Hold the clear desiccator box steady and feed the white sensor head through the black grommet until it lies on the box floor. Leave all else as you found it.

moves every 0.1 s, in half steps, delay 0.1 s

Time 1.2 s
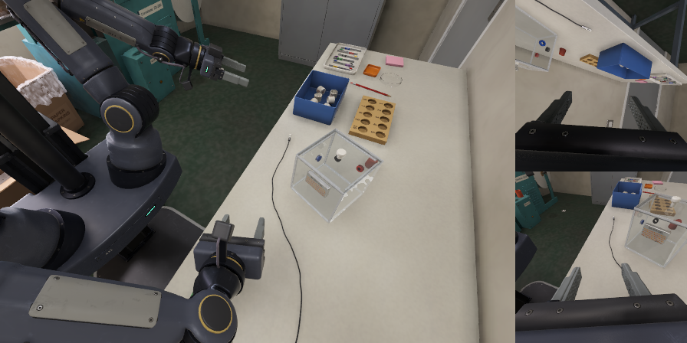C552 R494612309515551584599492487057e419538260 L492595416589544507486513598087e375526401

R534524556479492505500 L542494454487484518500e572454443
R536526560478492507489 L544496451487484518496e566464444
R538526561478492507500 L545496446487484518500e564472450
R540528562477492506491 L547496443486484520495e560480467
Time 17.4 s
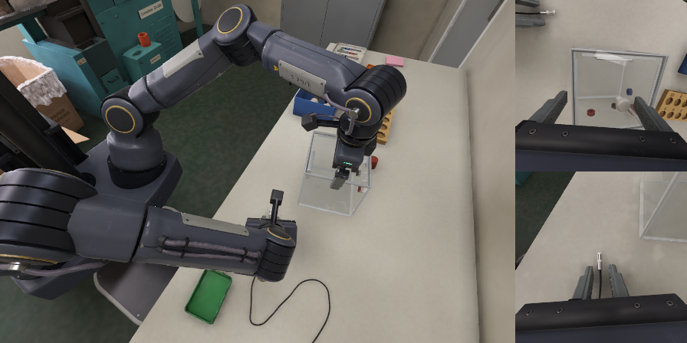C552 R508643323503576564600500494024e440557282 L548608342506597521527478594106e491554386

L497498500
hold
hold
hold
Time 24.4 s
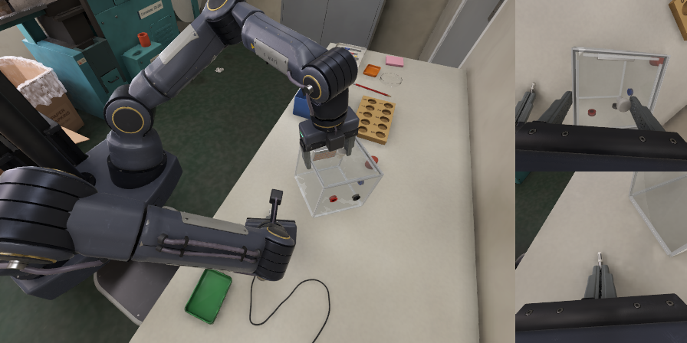C552 R508643323504577564600500494002e440556282 L543608346522598505595478521089e483551407

L496498509501536498500
L497498508501536498500
L499498509501534498500
L500498507501534498500
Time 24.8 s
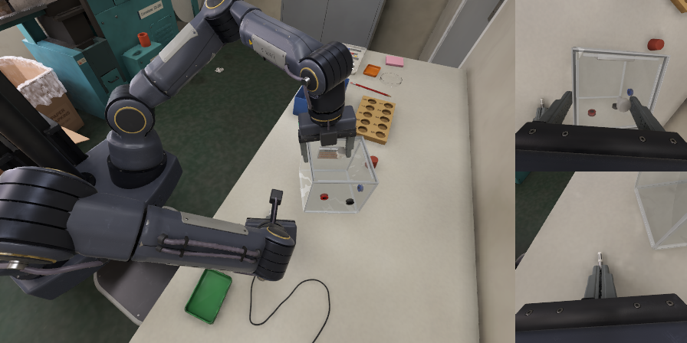C552 R508643323504577564600500494002e440556282 L542608348522598499597478494089e482552411

L500498507500534497500
L500498507500534497500
L501498508500534500500
L503498507500534500500
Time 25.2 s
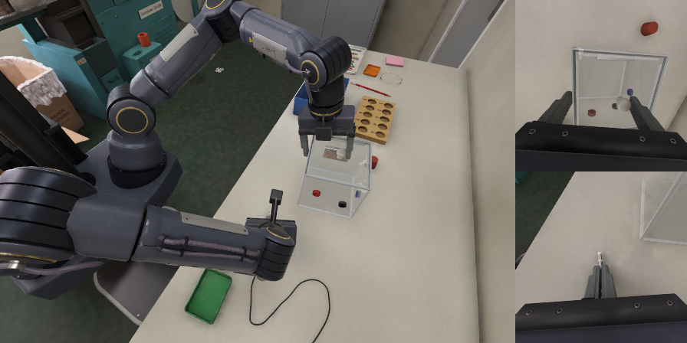C552 R508643323504577564600500494002e440556282 L543608350521598493592478469089e481554415

L501498506500534497500e504522515
L503498507500534497500
L503498507498530499500
L502498504498526499500
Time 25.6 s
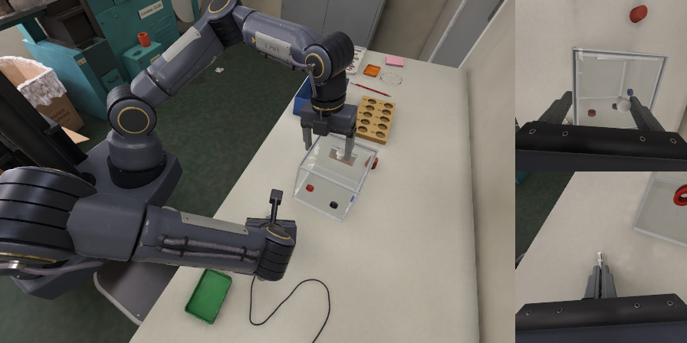C552 R508643323504577564600500494002e440556282 L543608351519598489583478448089e481558417

L500498503500520497500
L502498501501514498500
L500498500500508500500
hold
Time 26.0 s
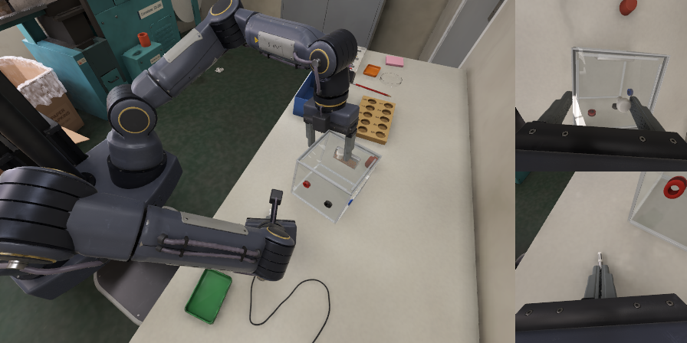C552 R508643323504577564600500494002e440556282 L544608353516598485572478434089e482559418

hold
hold
hold
hold
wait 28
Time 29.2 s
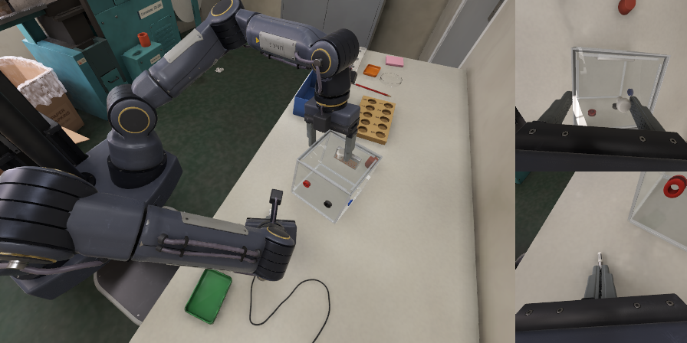C552 R508643323504577564600500494002e440556282 L545608353516598485571478433089e482560418

L497498500500500497515
hold
hold
hold
hold
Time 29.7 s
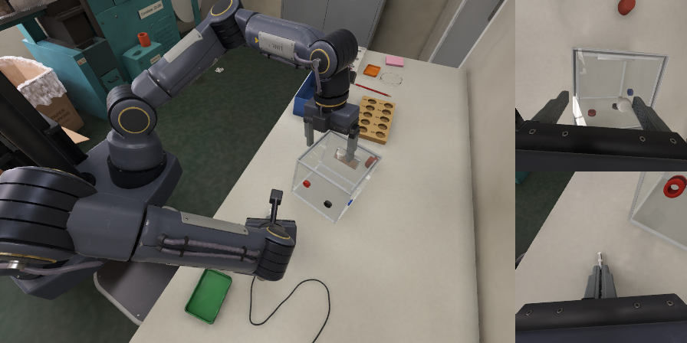C552 R508643323504577564600500494002e440556282 L545608353516598485571478433101e482559419

hold
L492492494498500499500
L482484487495500494500
L474476482491498489496
L467470477488496486500
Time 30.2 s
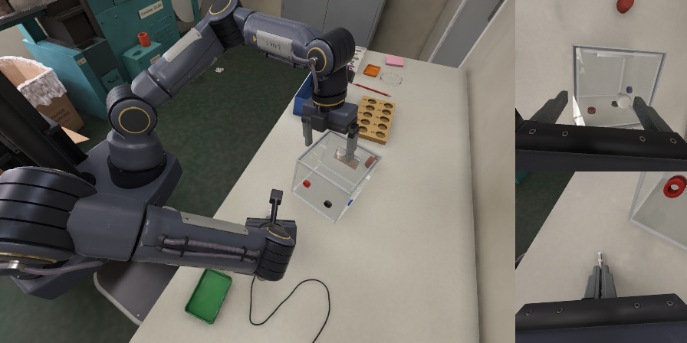C552 R508643323504577564600500494002e440556282 L543607351518597483570475433104e481559420

L469478481483498483491
L477498494481500479500
L484516506479500478486
L484520508477500477500
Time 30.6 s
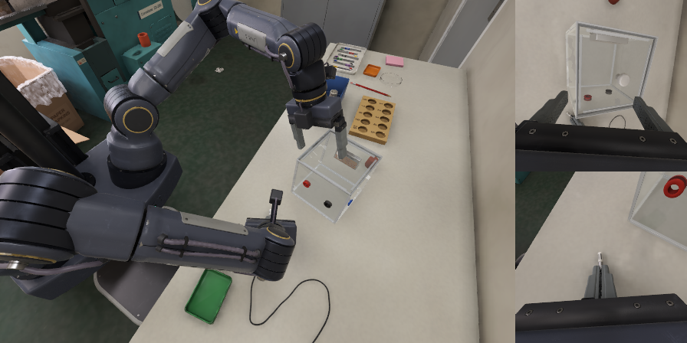C552 R508643323504577564600500494002e440556282 L538604348531591472567458438104e473556427

L484520508477500477482
L487516508479500478500
R500488497501504498500 L488516506482500480497
R503470495501510498500 L488514506485500482500
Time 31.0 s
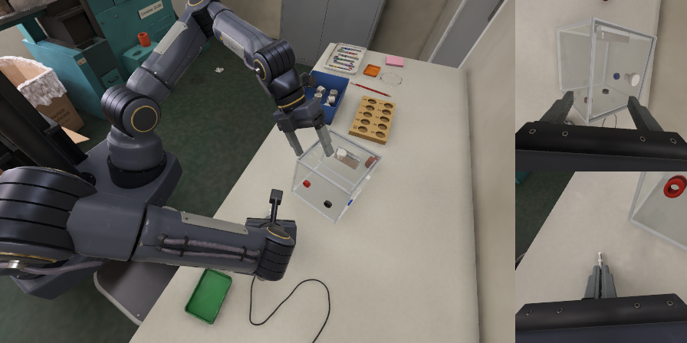C552 R508643323504577564600500494002e440556282 L535608350546578458558438447086e463561439

R510454490500516500500 L489510505486500485500
R513448485500524500500 L489508505489500488500
R522458479500532500500 L493508503492500490497
R527478475500534500500 L497506498495502494500e498524510
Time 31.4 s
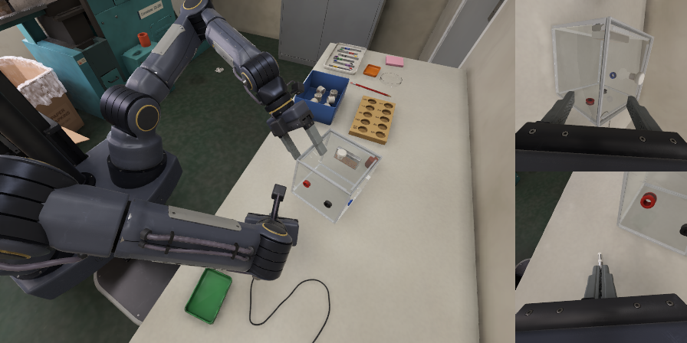C552 R511635321512577563598500482002e436550281 L533611351555568451550426454083e457565445

R530492475500536500500 L503508495495500497500
R531494473500538500500 L507510493498500499500
R530494472501538498500 L507508490
R530494472501538498500 L506504492
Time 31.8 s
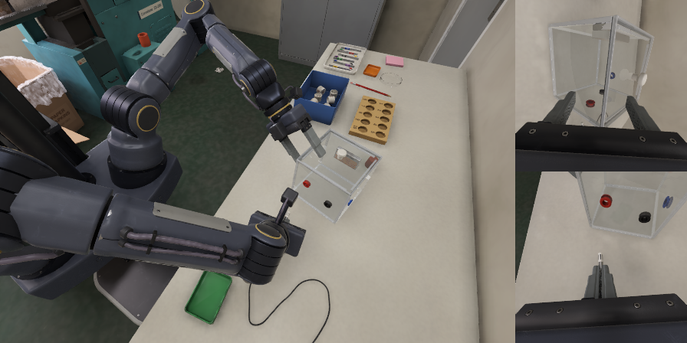C552 R517632316528577558590500456002e433547281 L534613351557564448547423457080e458569446

R535490481500532500500 L503502495
R549484496500524500500 L501504496
R555486512498516499500 L500504497500500500497
R549492532 L500504497
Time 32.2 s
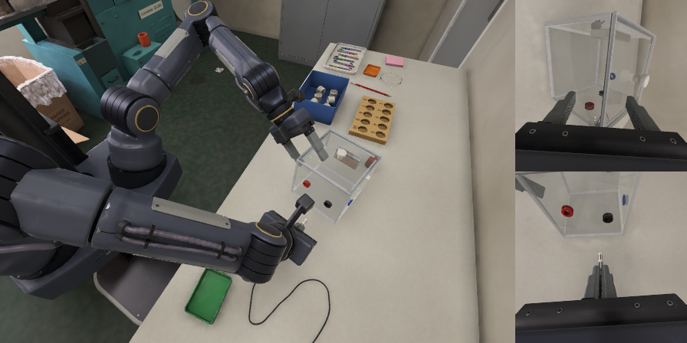C552 R527630312542576549576501435002e434547285 L535615349556564448547423456080e460569445

R538496536 L498504499
R525498530 L498506499
R516498519 L498508499500500500496
hold
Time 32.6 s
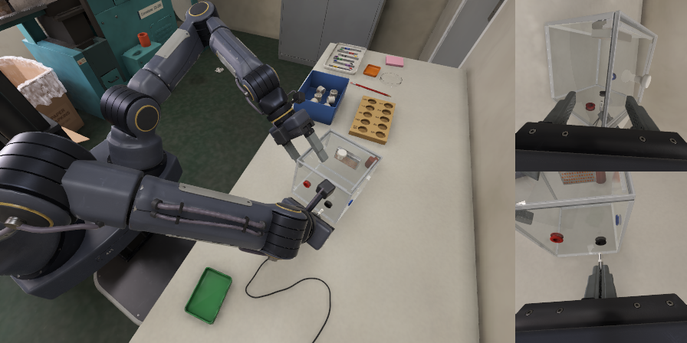C552 R536629318543577548574500433002e438553291 L536615349557564448547423457079e460570445

hold
hold
L498508499502500501507
hold
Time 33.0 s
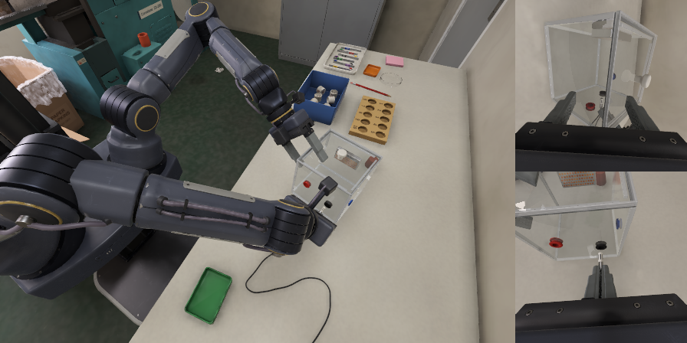C552 R537629319543577548574500433002e439554292 L535615349557563448546423457078e460570445

hold
R500498500
R502498501
R503498502
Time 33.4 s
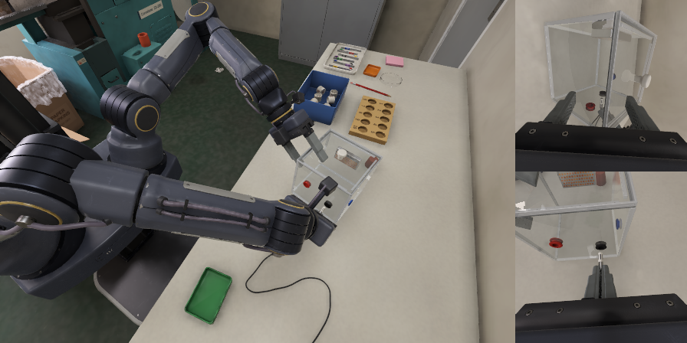C552 R537629319543577548574500433002e439554292 L536615349557563448546422457078e460570445

R503498502503498500500
R502498504
R503498502
R504498505
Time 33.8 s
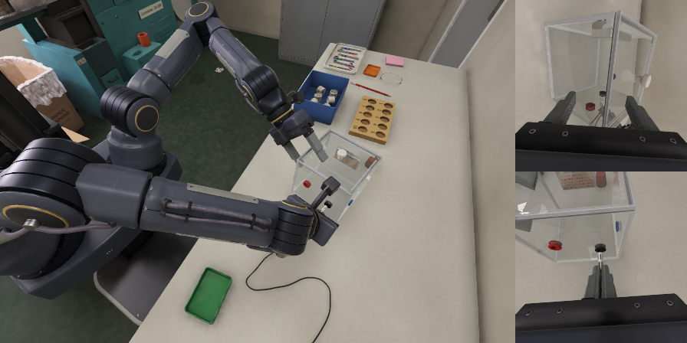C552 R538629320543576549575500434002e440556292 L536615349557563448546422457078e460570445

R502498504
R502498504
R502498504
R504498505
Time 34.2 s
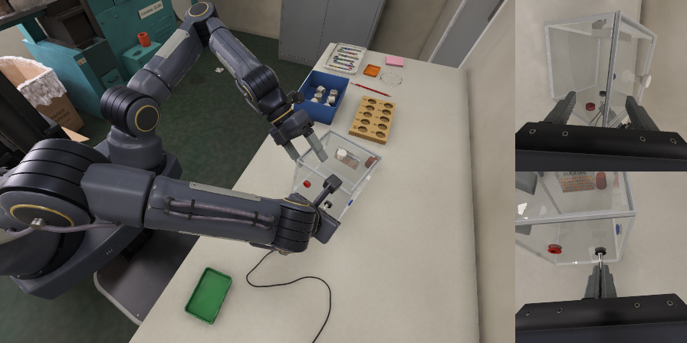C552 R539629321543576549575500434002e440557292 L536615349557563448546422457078e460570445

R505498506
R505498506
R504498508
R504498508
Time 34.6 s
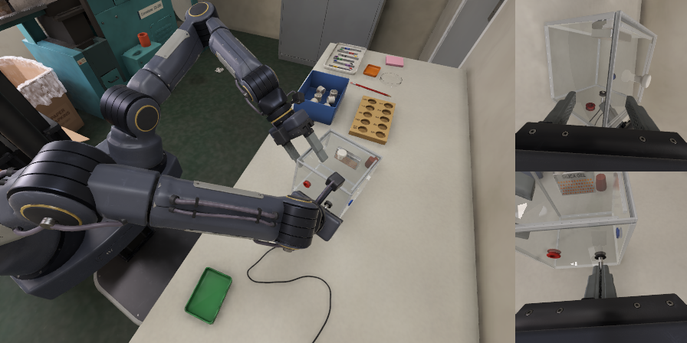C552 R541629323543576549575500434002e441559293 L536615349557563448546422457078e460570445

R504498508
R505498506
R505498506
hold
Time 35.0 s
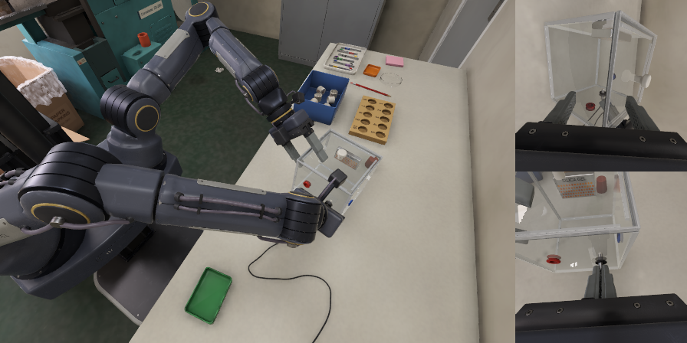C552 R542629324543576549575500434002e442561294 L536615349557563448546422457078e460570445

hold
hold
R498498499500500500525
hold
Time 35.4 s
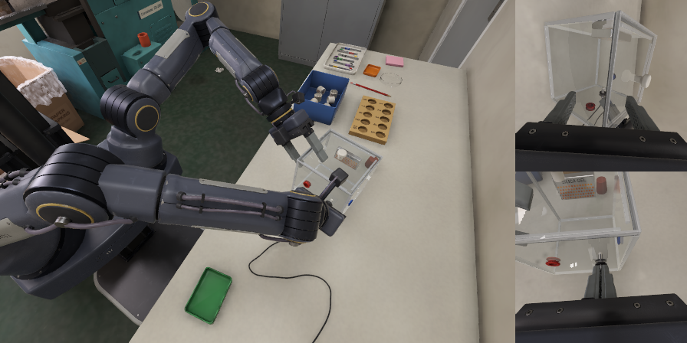C552 R543629325543576549575500434002e442562295 L536615349557563448546422457078e460570445

hold
hold
hold
hold
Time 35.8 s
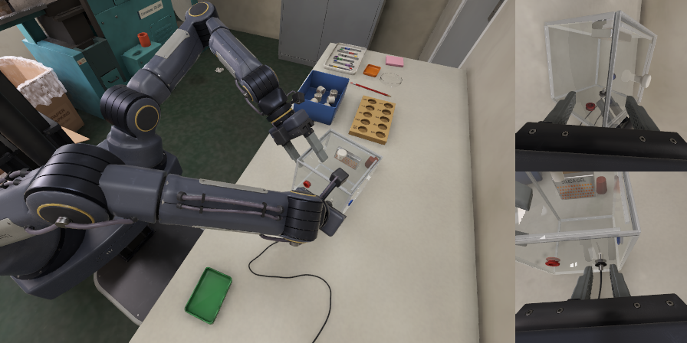C552 R543629325543576549575500434027e442562295 L536615349557563448546422457078e460570445

R495498497502500497504
R488500489506502495500
R484502481510502490506
R481502479512502489500
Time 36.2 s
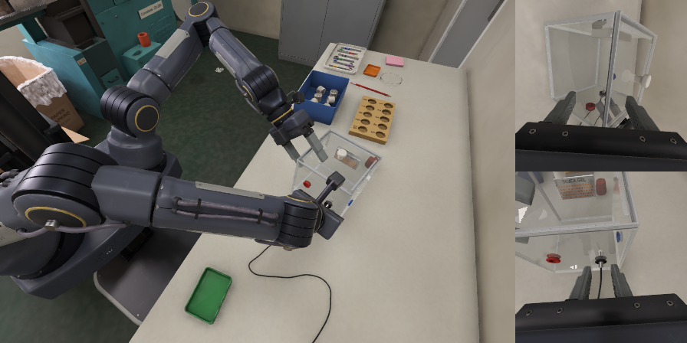C552 R541630323546573551574500433036e442560293 L536615349557563448546422457078e460570445

R481502479512502489504
R483502483510500490500
R486500488507500493500
hold
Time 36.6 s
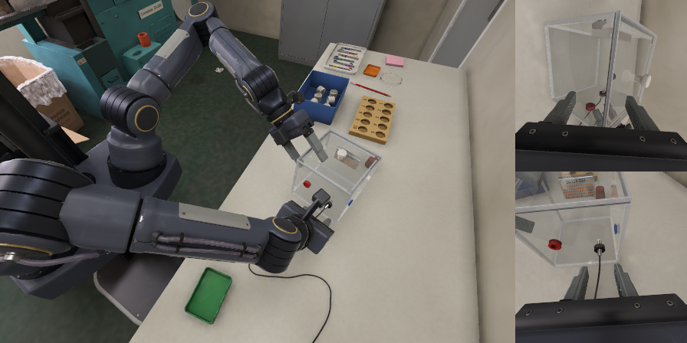C552 R538630320552565556574500432041e439555283 L536615349557563448546422457078e460570445

hold
hold
R492506497501508498495
R485516494503516495489
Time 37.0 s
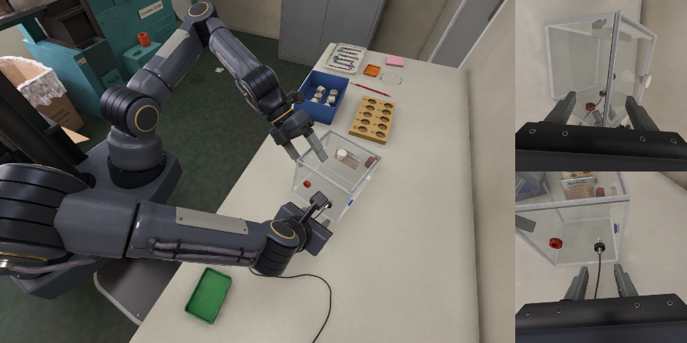C552 R537631319553564556573500432041e438555281 L536615349557563448546422457078e460570445

R479520492505520493500
R477522491506520495486e490494459
R480522493506518495500e493506454
R483520493503516495500e495516448
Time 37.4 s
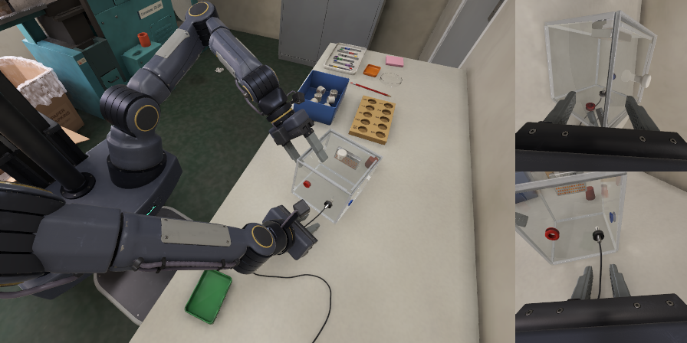C552 R533635318563559550562500422027e436552275 L536615349557563448546422457078e460570445

R488520496e500522458
R494520498500502500500
hold
R498502499500500500497
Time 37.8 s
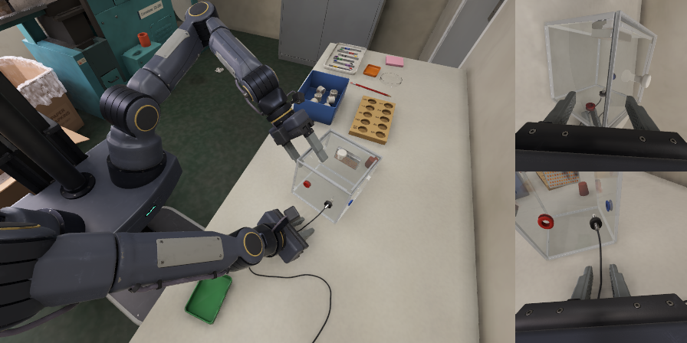C552 R531640317567558547558500418027e436556266 L536615349557563448546422457078e460570445

hold
R497500500500500500474
hold
hold
R498498499
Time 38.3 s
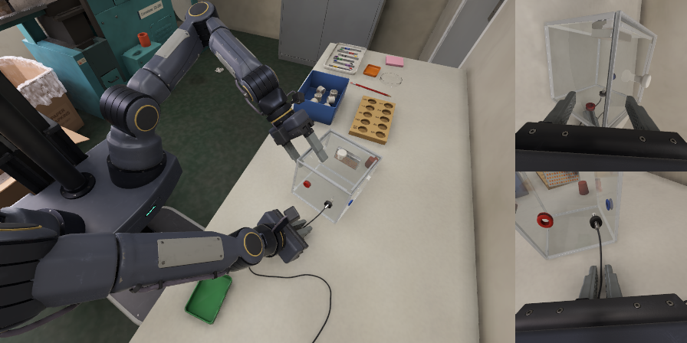C552 R531640317566558547558500418012e436557266 L536615349557563448546422457078e460570445

hold
hold
R502496501498496503500
R507486500493490510500
R510478502489486516500
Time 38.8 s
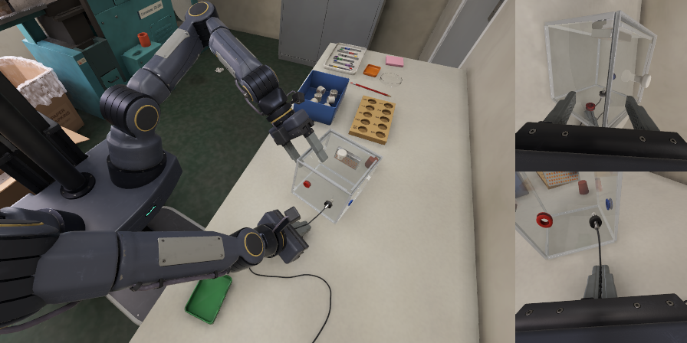C552 R532640317565559547559500419002e436556269 L536615349557563448546422457078e460570445

R512476501485486518500
R513480502483486517500
R514482505483486517500
R513484506484486516500
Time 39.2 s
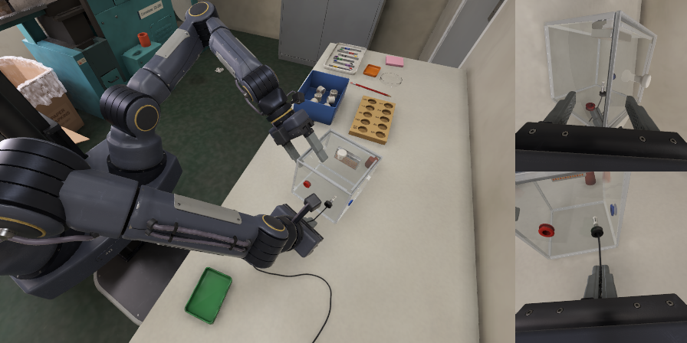C552 R535636318552572547567500426002e438552289 L536615349557563448546422457078e460570445

R513488509488488511500
R512492511493492507500
R510494514
R511496515
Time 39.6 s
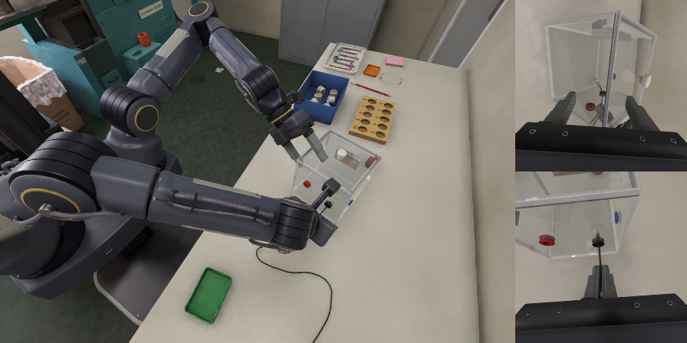C552 R538633320540581544573500432002e441559297 L536615349557563448546422457078e460570445

R511498515500500500500
R512498514
R512496514
R509498511500500500524
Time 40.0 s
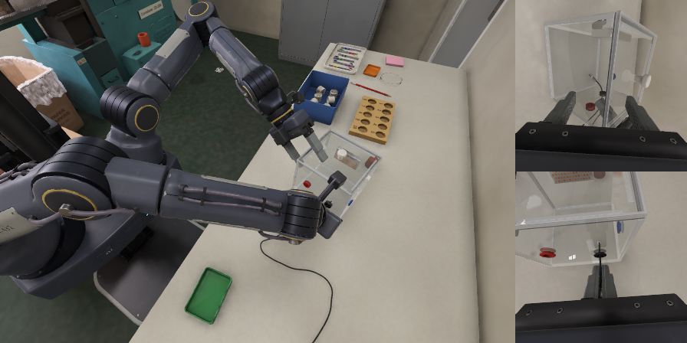C552 R540633323540581543574500432002e443563299 L536615349557563448546422457078e460570445

R505496506
hold
hold
hold
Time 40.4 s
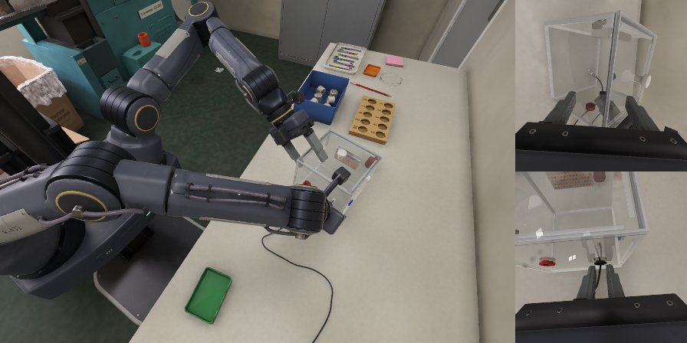C552 R543633325539581543574500432023e444565299 L536615349557563448546422457078e460570445

hold
R495498497502502497504
R489496492509504491500
R482492487515506486506
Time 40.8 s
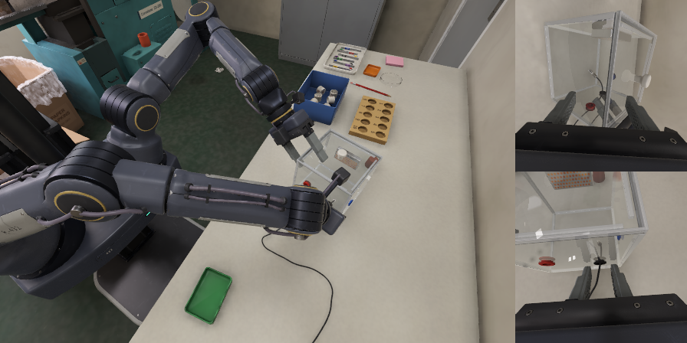C552 R542633325540580544573500432030e443564299 L536615349557563448546422457078e460570445

R478490482516508484500
R477492481516506484504
R478492482516506484500
R484492489511506488500
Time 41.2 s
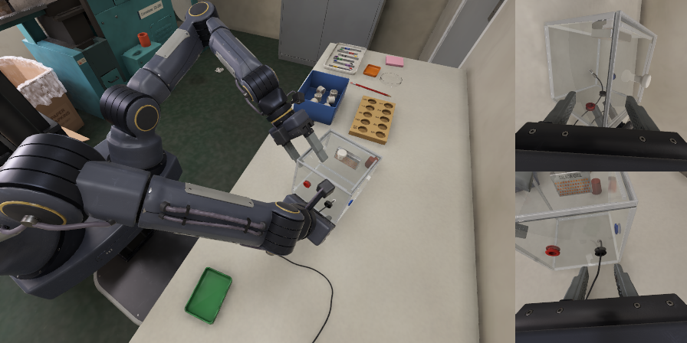C552 R538631321551570550570500428040e439554290 L536615349557563448546422457078e460570445

R489496495
R496498499
hold
hold
